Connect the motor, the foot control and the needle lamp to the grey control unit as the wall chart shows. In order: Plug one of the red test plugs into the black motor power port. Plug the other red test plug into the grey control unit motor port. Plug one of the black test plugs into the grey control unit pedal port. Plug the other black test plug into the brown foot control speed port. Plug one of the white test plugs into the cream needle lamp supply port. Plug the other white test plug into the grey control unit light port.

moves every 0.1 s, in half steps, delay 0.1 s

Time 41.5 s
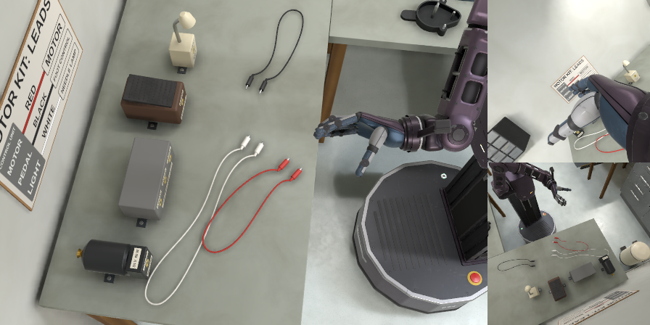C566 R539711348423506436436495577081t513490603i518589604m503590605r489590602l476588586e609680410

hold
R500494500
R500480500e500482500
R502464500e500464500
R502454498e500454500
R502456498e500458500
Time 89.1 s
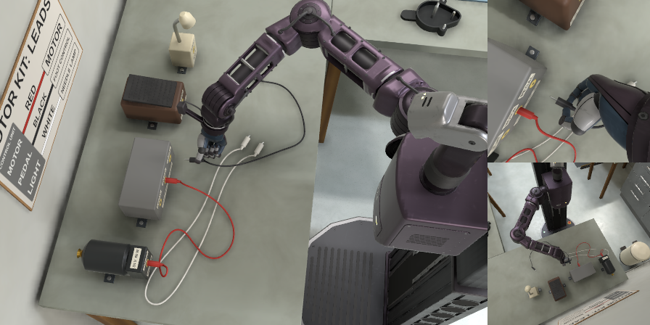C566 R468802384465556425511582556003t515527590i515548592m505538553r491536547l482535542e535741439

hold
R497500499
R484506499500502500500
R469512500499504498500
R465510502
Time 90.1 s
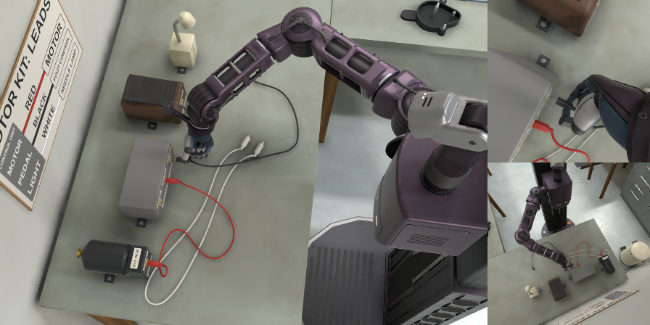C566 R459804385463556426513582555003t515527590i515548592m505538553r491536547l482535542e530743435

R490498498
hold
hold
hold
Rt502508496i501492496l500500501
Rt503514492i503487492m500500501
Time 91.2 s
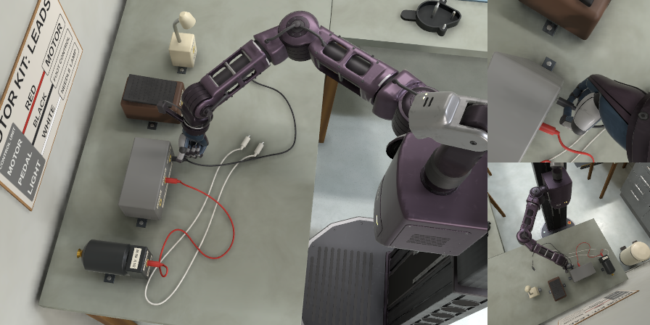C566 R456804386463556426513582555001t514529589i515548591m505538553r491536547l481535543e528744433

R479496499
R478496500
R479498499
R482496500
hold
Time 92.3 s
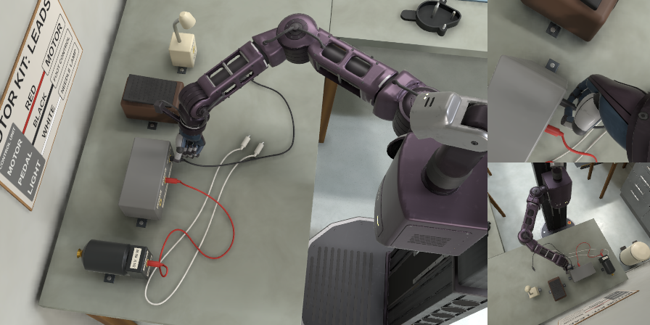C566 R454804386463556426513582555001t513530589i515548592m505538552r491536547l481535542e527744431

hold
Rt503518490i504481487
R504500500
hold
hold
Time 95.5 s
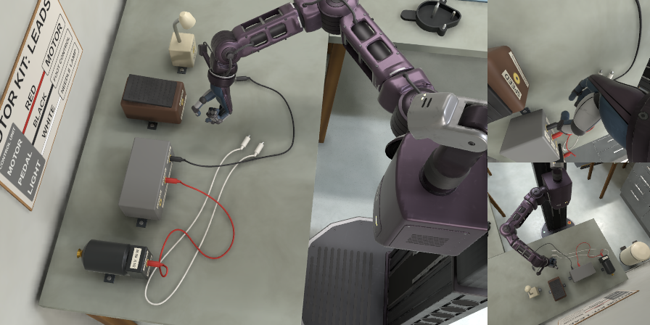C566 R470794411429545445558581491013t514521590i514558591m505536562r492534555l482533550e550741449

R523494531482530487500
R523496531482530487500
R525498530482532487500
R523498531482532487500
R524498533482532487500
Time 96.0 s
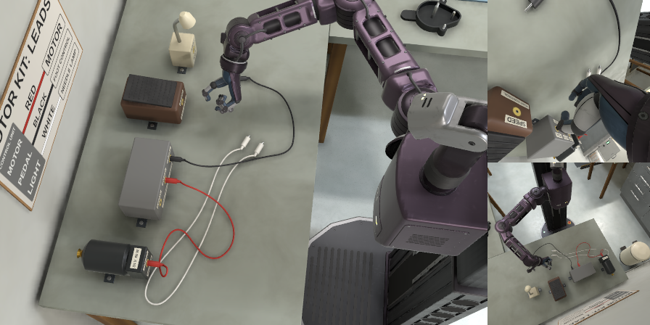C566 R475793420421546459560569460013t514521590i514558591m505536562r492534555l482533550e559742453

R524498533482530487500
R523498531482530487500
R523500531482532487500
R523502531482532487500
R523502531481532485500
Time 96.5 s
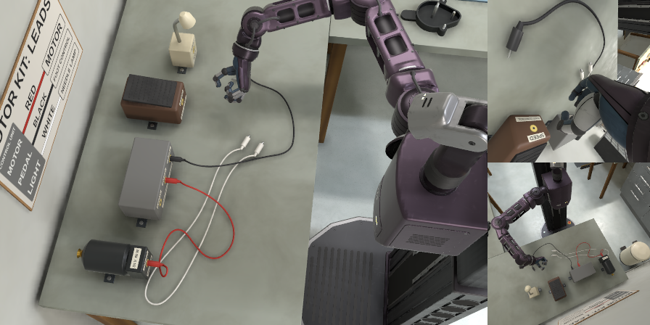C566 R481793430417550474552553434013t514521590i514558591m505536562r492534555l482533550e568742455

R523502531481532485500
R523504531482530487500
R522506529484530486500
R520506530484530486500
R520508530482532487500
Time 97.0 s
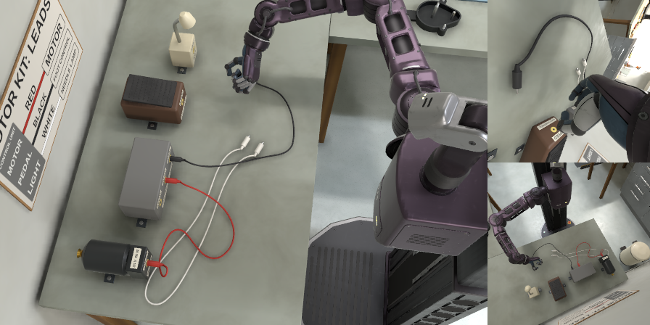C566 R487795439419557489536535414013t514521590i514558591m505536562r492534555l482533550e575743457

R520510530482532487500
R519512528482532487500
R517514525482532487500
R515514519482532487500
R511514517482530487500
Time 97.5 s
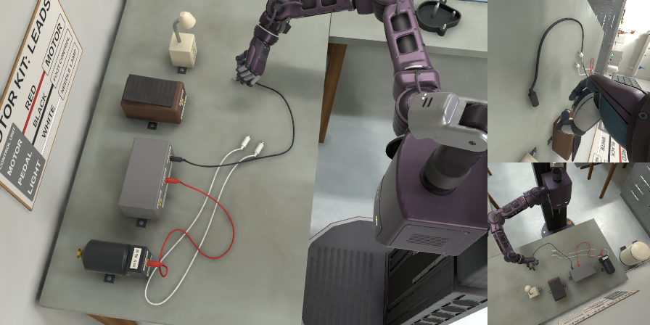C566 R492798447425566501512516402013t514521590i514558591m505536562r492534555l482533550e581743457

R509516513482530487500
R506518508484532486500
R504516503484530486500
R500508500489518492500
R499502498
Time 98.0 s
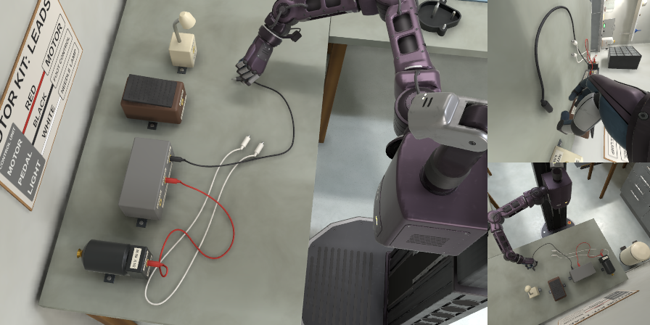C566 R494803450435575509487500401013t514521590i514557591m505536562r492534555l482533550e583743457

R499500498500502500500
R501498497
hold
R500500500500496500500
R501516502500484500500e479500499
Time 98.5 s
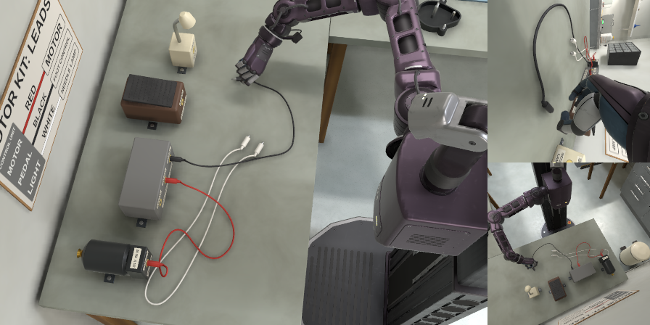C566 R494803450435576510485500401013t514521590i514557591m505536562r492534555l482533550e583743457

R503532505500472500500e456508498
R500538504501470502500
R499538503501474502500
R500530500500484500500
R502520499
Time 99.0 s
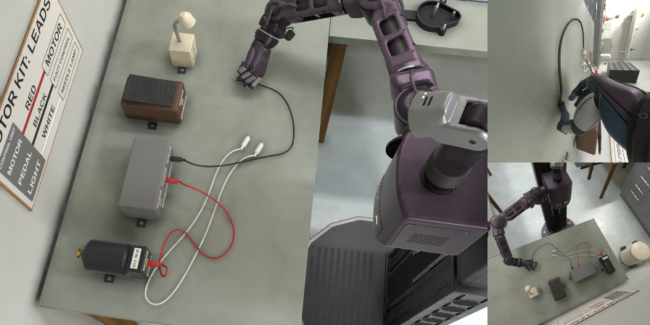C566 R494811451434575495507500400013t514521590i514557591m505536562r492534555l482533550e575746456

R502510499
hold
R501500497
Rt500505500i500495500
hold
Ri501495500
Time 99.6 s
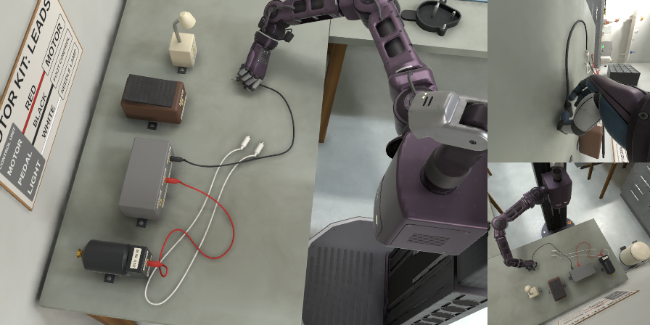C566 R494814451434575495508500400012t514522590i514557591m505536562r492534555l482533550e573747456

Ri501495500
Ri501495500
Rt500502500i500495500
Rt500501500i500495500
Rt501501499i500499499
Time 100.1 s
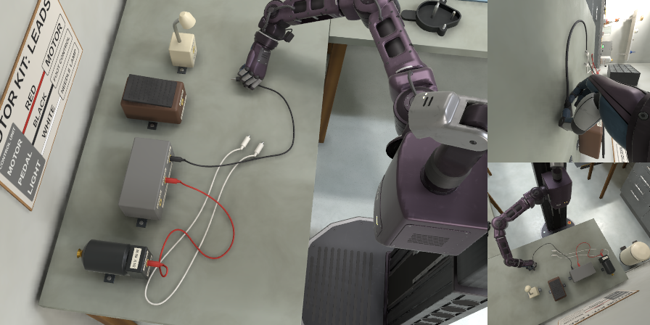C566 R494813451434575495508500400004t514526591i515549592m505536562r492534555l482533550e573747456

Rt501503498i501497498m500500498r500500498l500500498
Rt501505497i501496497m500500497l501500498
Rt500502499i500498499r500500498
Rt500503499i500497499m500500497r500500498l501500498
Rr500500498
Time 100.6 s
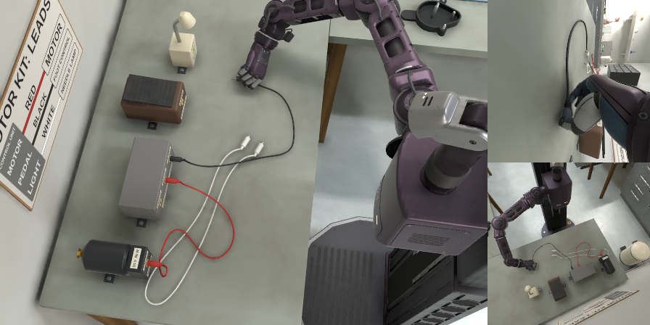C566 R494814451434575495508500400003t514526590i515548591m506536559r492534553l483533548e573747456

Rm500500498r500500498l500500498
hold
R499496498
R499486498
R499470494
R497452486503504501500
R492436475504510500500
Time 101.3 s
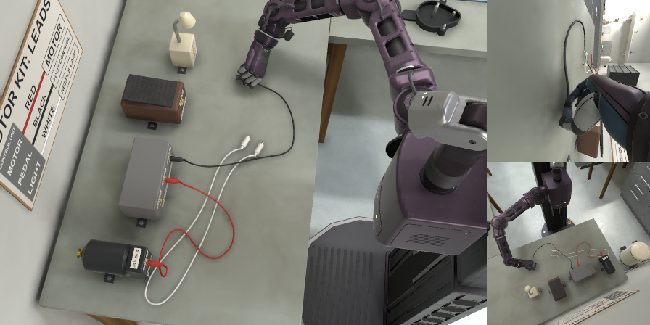C566 R494811451434575495508500400003t514526590i515548591m506536557r492534551l482533546e574746456

R484428456505512497500
R475428439505512497500
R464436422504512500500
R456450415504512500500
R448472417504512498500
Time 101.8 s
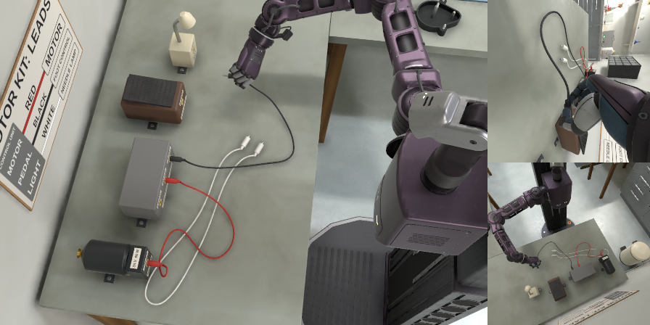C566 R489794439435576505498504400003t514526590i515548591m506536557r492534551l482533546e579741457

R443490428504512498500
R443502451504512498500e439490491
R452508473504510498500i501496499m500501499r500501499l500501499e448488491
R472506490502506499500t501504498i501496498r500501498
Rt501504499m500501498l500501499
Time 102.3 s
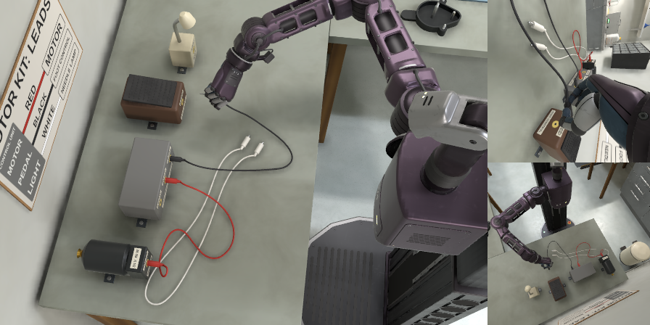C566 R475791425437577514488508401003t514526590i515548591m506536557r492534551l482533546e566739455

Rt500503499i500497499m500500499
R501498497
R499502498m500500501
R494524501501500502500
R488546504
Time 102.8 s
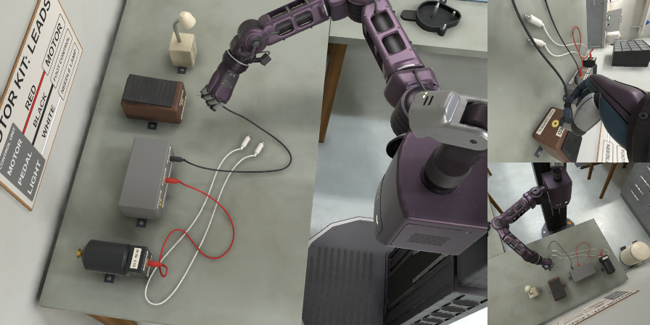C566 R474792424438577515487508401004t514526590i515548592m506537555r492535549l482534545e564739455

R478556505502500504500
R467550506
R466532504
R471512501501500502500
R479502502
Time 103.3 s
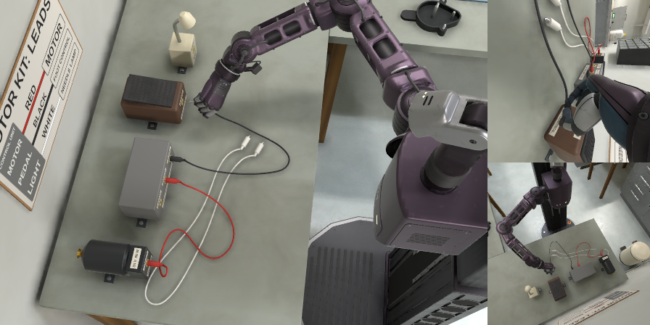C566 R467804426436576515487509401004t514526590i515548592m506537556r492535549l482534545e557744452

R485500501
R487498500
R487496500
R490498498
hold
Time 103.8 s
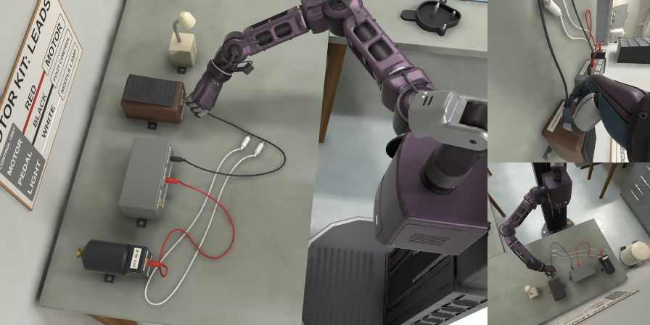C566 R462804427436575515487509401004t514526590i515548592m506537556r492535549l482534545e553746450

Ri501496498
Rt500504499m500500499
Rt500506498i501494497l500500499
R496498500t501510496i502491495m500500498r500501499
R494498501t501512495i502489493l500501499
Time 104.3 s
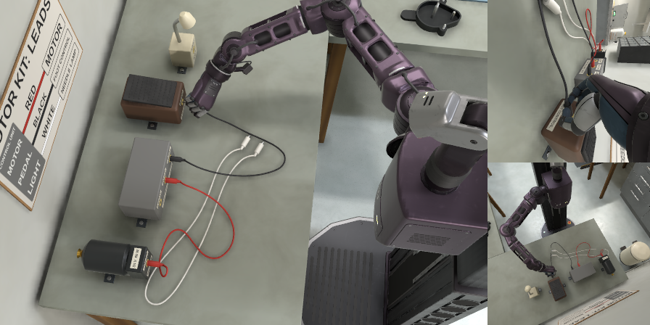C566 R462804427436575515487509401004t514526590i516548592m506537555r492535549l482534545e553746450

R491498500m500500498r500501498l500501499
R490498498t500512495i500489493
R495498498t501512495
R501498497t500509497i500491495
Rt500503499i499497498
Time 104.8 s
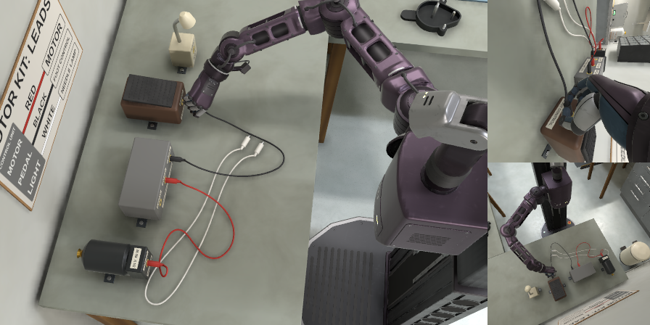C566 R461804427436575515487509401002t515527590i518547591m506537553r492536547l481535543e552746450

Rt500499500i500501500
Rt500496500i500503500
Ri500503500
Ri500502500
R504500498t500501500i500503500m500500502r500500501l500500501
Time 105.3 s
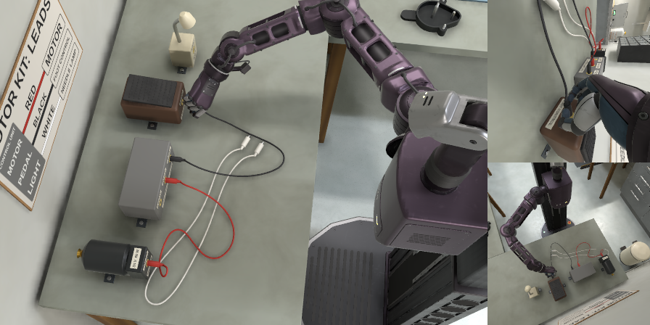C566 R461804427436575515487509401007t515524590i517550591m506537553r492536547l481535543e552746450

R513500495i499502500m500500505r500498503l500498502
R523500493i498502500r500498505l501497503
R520498494m500500505r500499503l501499504
Rm500499504l501500503
Rm500499504r500500502l500500502
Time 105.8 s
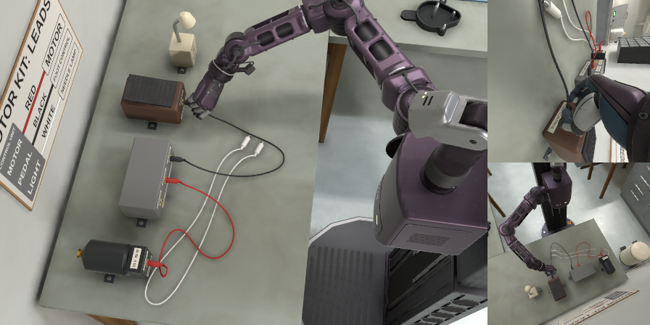C566 R464804426436575515487509401008t515525590i515553592m506537558r492534551l482533546e555745451

Rt500505500i500495500r500499504l500500503
hold
Ri501495500
Rt500502500i501495500
Rt500497500i501495500
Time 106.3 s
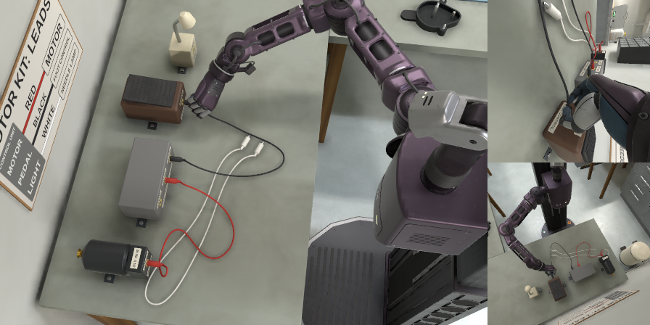C566 R464804427436575515487509401001t515529590i515549592m506536562r492533555l482533550e555745451

Ri500495500
Ri500495499
Ri501495499
Ri501495498
Rt500502499i500499499
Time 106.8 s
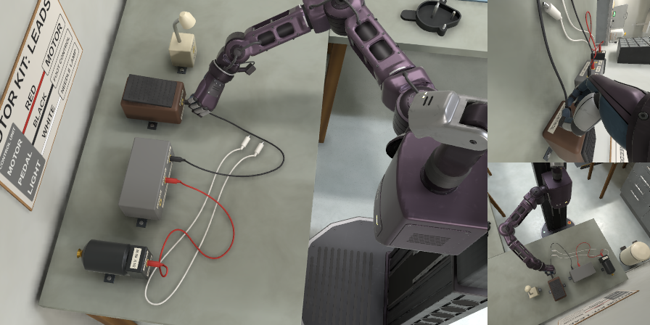C566 R464804426436575515487509401002t515526591i516543592m506536562r492533555l482533550e555745451

Rt501507498i501495497m500500499r500501499l500500499
Rt501512495i502491494m500500498r500500497l500500498
Rt501514494i502488492m500500497l501500498
R497498499l501500498
R493498499t501512494i502490493m500500497r500500498l501500498
R488498499t501511495i502491494r500500498
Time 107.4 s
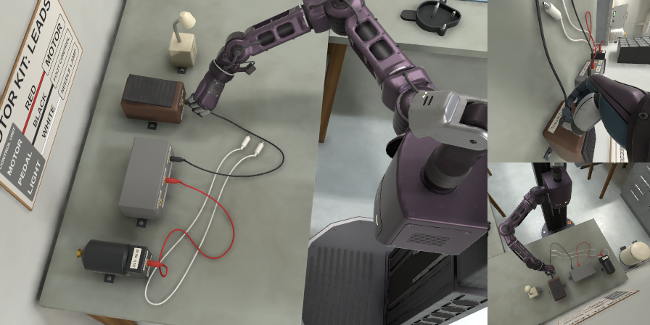C566 R464804427436575515487509401000t515527591i516542592m506536559r492533553l482533548e555745451

R484498499t501512494i502490493m500500497r500500498l500500498
R482496500t501513494i502489493r500500498l500500498
R480496501i503488492m500500497r500500498
R479496502r500500498l500500498
R477498503r500501498
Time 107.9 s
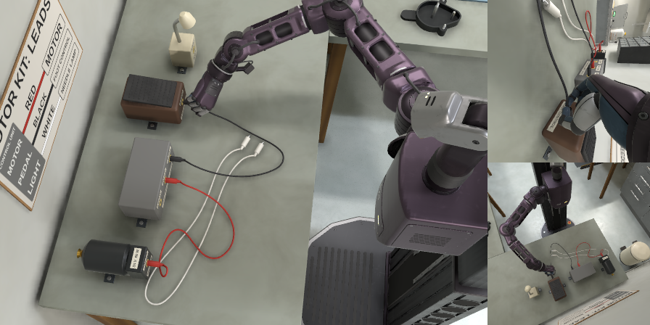C566 R463804427436575515487509401000t516528590i516543591m506536555r492533550l482533545e553746450

R477498503m500501499l500501498
hold
R484496504
Rm500501499r499501499l500501500
hold
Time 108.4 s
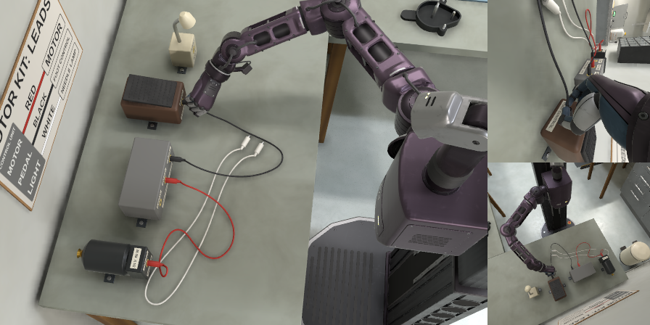C566 R462804427436576515487509401000t516528590i516543591m506537553r492534548l482534543e552746450

R490496503
R496498502
R503498501
R508500498
hold
R505498497t500511495i502489493r500501499
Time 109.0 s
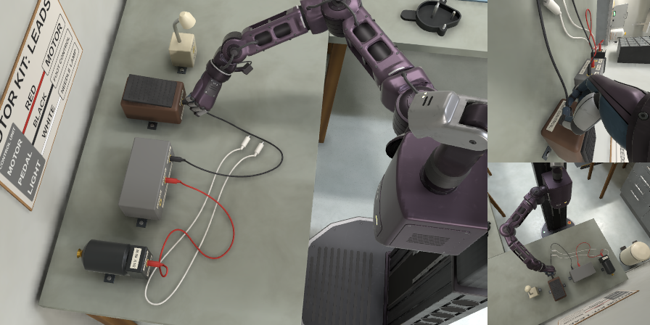C566 R462804427436575515487509401000t515528590i516543592m506538553r491535547l482535543e553746450

Rt501512494i503488492
Rt501513493i503488491r500501500
hold
R504498498
R501498497
Rt500508496i501494494m500500502r500500501l500500501
Rt499500500i500506498m500499504r500498505l500500503
Rt499493501i498514500m499498507l501498506
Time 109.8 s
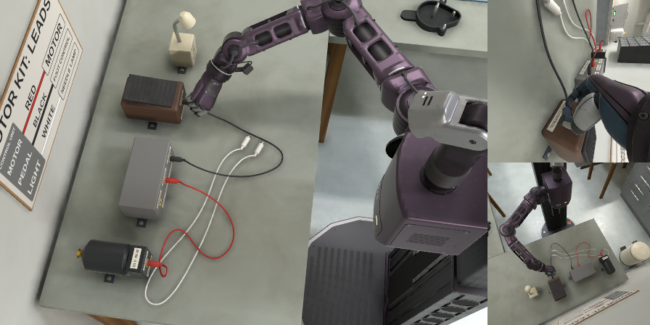C566 R462804427436575515487509401000t515528590i517543592m506538553r491536547l482535543e553746450

Rt499492501i495515500m499500505r500499506l500499503
Rt499491502i496512500m500500505l500500502
Rt500497500i498504500m500500504r500499502l500500501
Rr500500502
R502498499t500501499m500500501r500500501
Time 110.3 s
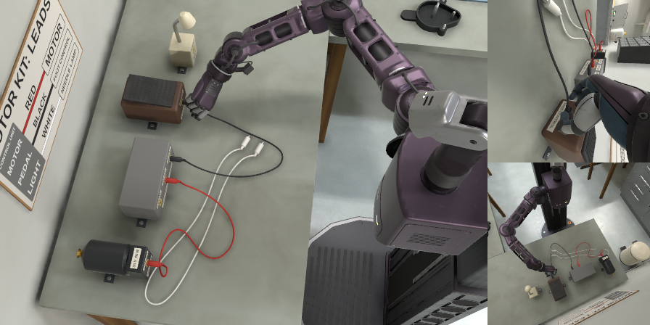C566 R463804427436575515487509401015t514520592i514559591m505537561r492534554l482534548e553746450

R508490498i500499500l500500501
R517480493
R526468493502494495500
R530462493503490487500l501499500
R537456492506484481500
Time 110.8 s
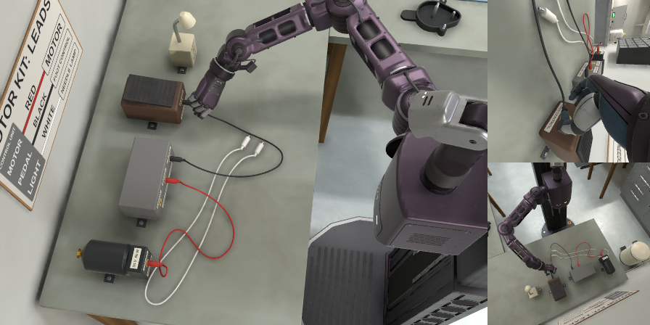C566 R465801426436576515488509401014t514521591i514558591m505537562r492534555l482534549e556743452

R543454491506482477500l500499500
R547452491506480477500
R547454491506482477500l500500501
R533468494503488485500
hold
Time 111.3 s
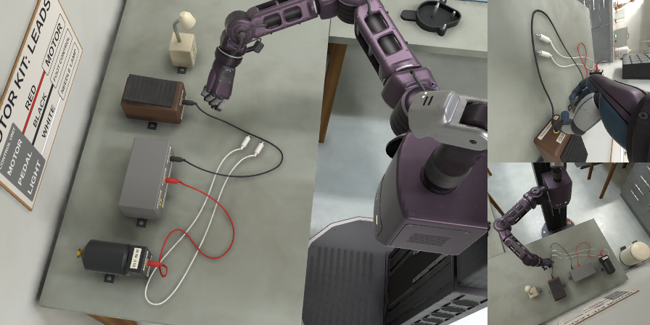C566 R477789424450586510506515401014t514521591i514558591m505537562r492534555l482533550e559737453

hold
hold
B500497505
B499487518
B498474536
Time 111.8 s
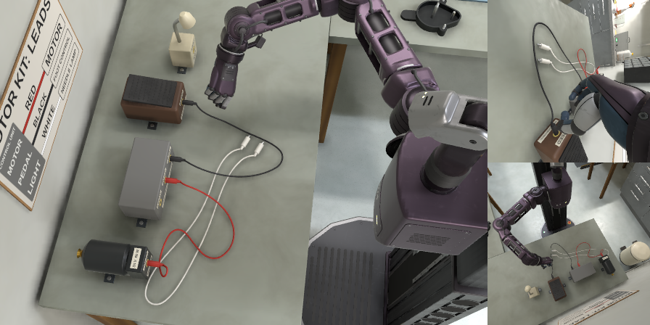C566 R478788424452587509508515401014t514521591i514558591m505537562r492534555l482533550e559736453

R502500504500500500500 B498462551
B498455560
B498454562
B498459555
B498468543
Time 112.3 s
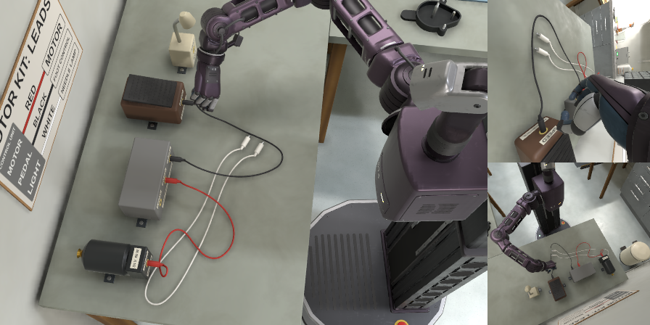C566 R468788421451587500526515405014t514521591i514558591m505537562r492534555l482533550e542736464

B499481526
hold
hold
hold
hold
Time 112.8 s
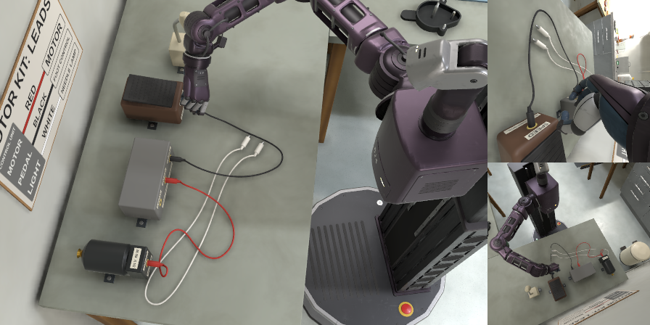C566 R462788418451587496534515407014t514521591i514558591m505537562r492534555l482533550e532736467

hold
hold
hold
hold
R516498486506490491500
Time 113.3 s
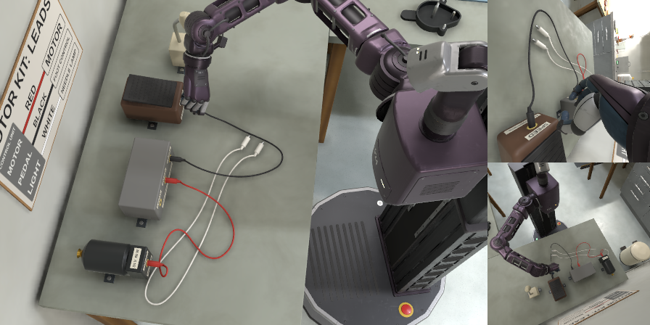C566 R462788418451587496534515407014t514521591i514558591m505537562r492534555l482533550e533736467

R530500475512480479500
R540502467517474474500
R545504462517474472500
R551506459517476472500
R554510456515476472500
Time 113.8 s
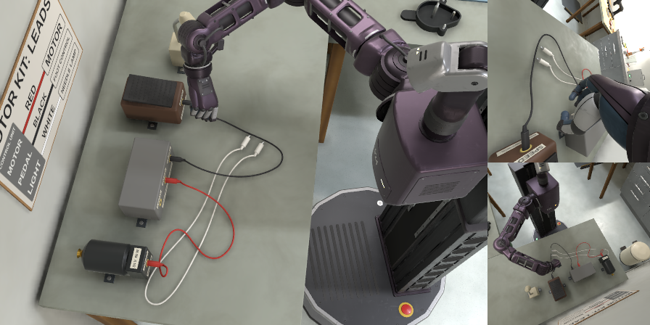C566 R470789412467594499551517416014t514521591i514558591m505537562r492534555l482533550e527734463

R556516455515474474500e464484465
R554520456517474474500e463474459
R553524458517476474500e461470453
R551528463515476472500e461478449
R545532470515476472500e457494444
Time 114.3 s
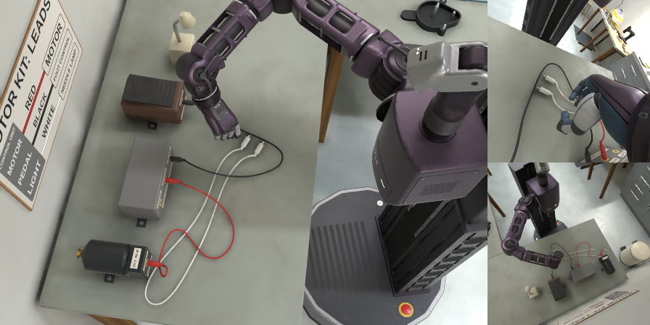C566 R485794402489599508572513432014t514521591i514558591m505537562r492534555l482533550e518729453

R536536476515474472500e459504441
R525538484515474474500e460504435
R514534491515476476500e462496428
R507520496511486485500e475494448
Re492494479
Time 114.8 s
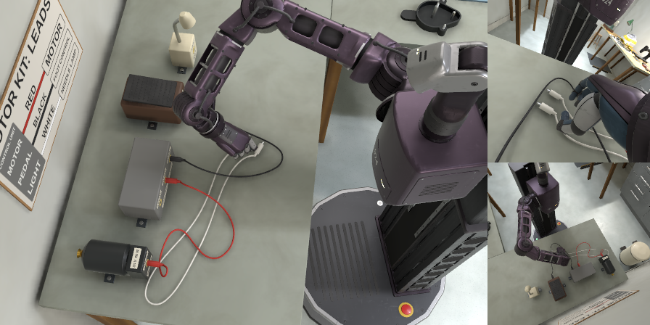C566 R493803397510597521587502451014t514521591i514558591m505537562r492534555l482533550e507728437

R502498500500500500500
R502498500
R502502500
R506518509500504500500
R510534518500506500500
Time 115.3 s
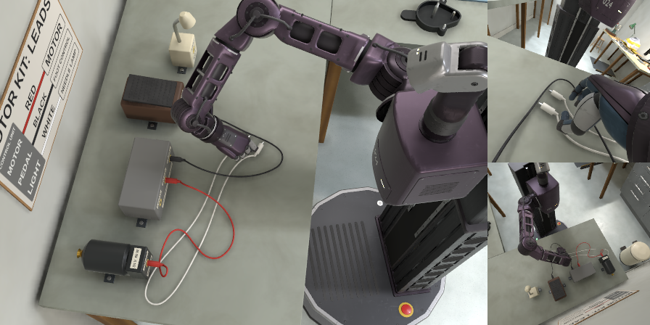C566 R494804397512597523588500453014t514521591i514558591m505537562r492534555l482533550e506728434

R510542520500506500500
R509540514500506500500
R506532509
R505522503
R504512501
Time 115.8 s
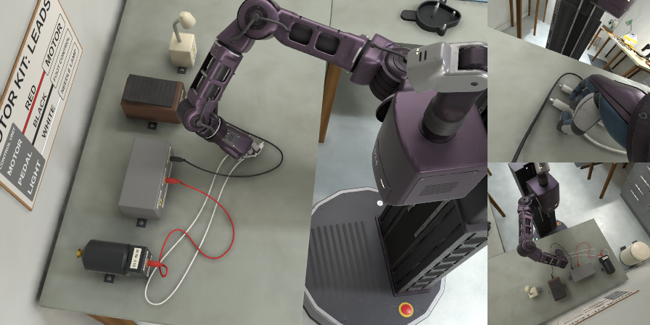C566 R495813401514597522586500449013t514521591i514557591m505537562r492534555l482533550e507733437

Rt500505500i500496501
hold
hold
Ri501495500
Rt500502500i501495500
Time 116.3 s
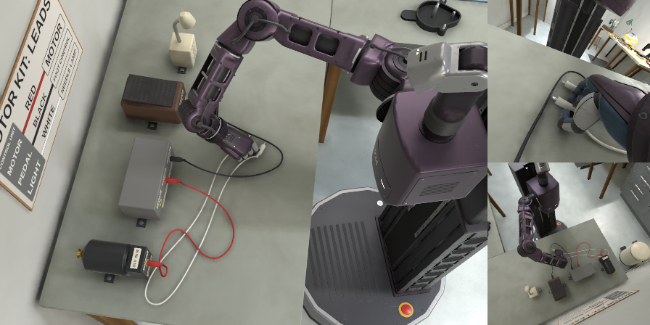C566 R496815401513597522586500449008t515525590i515553592m505537562r492534555l482533550e507734437

Rt500497500i501495500
Ri501495500
Rt500500499i500499499
Rt500504499i500497498m500500498r500500499l500500498
Rt500508498i500496497m500500497r500500497l501500498
